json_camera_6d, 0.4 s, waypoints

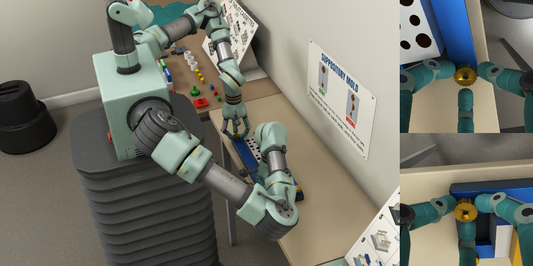R 230 194 1539, 10 79 61, 31 -61 73, 23, tips 0 -21 146, 18 9 146, -15 11 146. L 134 3 1791, 10 79 61, -83 40 -39, 29, tips 0 22 146, 20 -11 146, -19 -12 146. Base. Camera 1164, -10 -79 -61
{"right": {"position": [0.230, 0.194, 1.539], "rotation": [-0.946, -0.115, 0.303, 0.309, -0.607, 0.733], "gripper": 0.023, "thumb": [0.000, -0.021, 0.146], "index": [0.018, 0.009, 0.146], "middle": [-0.015, 0.011, 0.146]}, "left": {"position": [0.134, 0.003, 1.791], "rotation": [0.548, 0.467, -0.694, -0.831, 0.400, -0.387], "gripper": 0.029, "thumb": [0.000, 0.022, 0.146], "index": [0.020, -0.011, 0.146], "middle": [-0.019, -0.012, 0.146]}, "base": [0.000, 0.000, 0.000]}

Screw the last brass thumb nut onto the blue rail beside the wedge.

{"right": {"position": [0.229, 0.190, 1.535], "rotation": [-0.757, 0.458, -0.467, -0.646, -0.416, 0.640], "gripper": 0.027, "thumb": [0.000, -0.022, 0.146], "index": [0.019, 0.009, 0.146], "middle": [-0.016, 0.011, 0.146]}, "left": {"position": [0.134, 0.002, 1.792], "rotation": [0.974, -0.198, 0.106, 0.205, 0.586, -0.784], "gripper": 0.029, "thumb": [0.000, 0.022, 0.146], "index": [0.020, -0.011, 0.146], "middle": [-0.020, -0.012, 0.146]}, "base": [0.000, 0.000, 0.000]}
